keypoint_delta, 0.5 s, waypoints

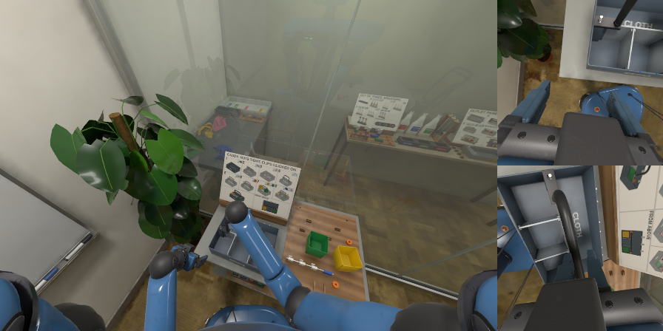R -18 708 338, 10 96 27, 34 -28 90, 24. L -230 756 233, 9 90 42, 92 9 -39, 94. Base. Camera 994, 0 71 71, 100 0 0

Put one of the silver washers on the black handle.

R561507437474499506500503492 L500500500 B500500500
